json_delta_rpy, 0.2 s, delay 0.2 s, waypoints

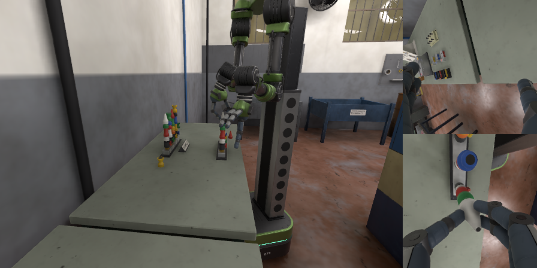R 324 167 234, -19 2 -98, -96 19 19, 11, tips 0 -14 144, 12 13 147, -12 15 146. L 405 524 242, 52 49 -70, -51 -47 -72, 126, tips 0 75 145, 12 -74 147, -12 -74 147. Base. Camera 661 1187 462, -20 -93 -29, -98 21 0

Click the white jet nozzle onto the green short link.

{"right": {"position": {"x": 0.0, "y": 0.0, "z": -28.0}, "rotation": {"roll": 0.2, "pitch": -0.5, "yaw": 0.0}, "grip": 0.00, "thumb": {"thumb_x": 0.0, "thumb_y": 21.6, "thumb_z": -10.6}, "index": {"index_x": 0.0, "index_y": -20.9, "index_z": -9.3}, "middle": {"middle_x": 0.0, "middle_y": -18.0, "middle_z": -8.3}}, "left": {"position": {"x": -0.2, "y": -0.6, "z": 0.5}, "rotation": {"roll": 0.0, "pitch": 0.0, "yaw": -0.3}}}
